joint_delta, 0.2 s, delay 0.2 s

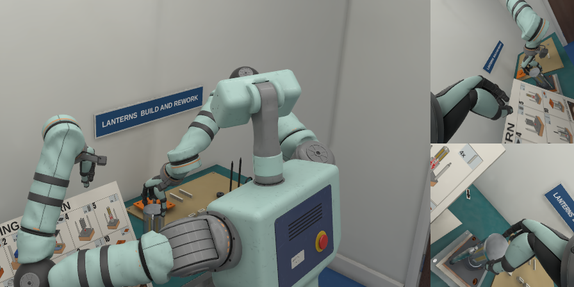R joints 126 44 -106 126 -137 83 -86, 440 -37 149, -1 0 -100, 100 -6 -1, 36, tips 13 7 105, 12 73 105, 5 37 52. L joints 60 52 8 123 139 -132 59, 426 200 324, 10 -14 -99, -58 80 -17, 9, tips 13 -29 105, 18 -50 105, 4 -50 106. Torso joints 202. Base. Camera -573 1013 957, 57 -73 -39, -78 -63 5

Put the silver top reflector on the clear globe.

R498497499497500502503485t500503500i500496500m500500500 L500500500500500500500499i500500499m500500500 B500500500
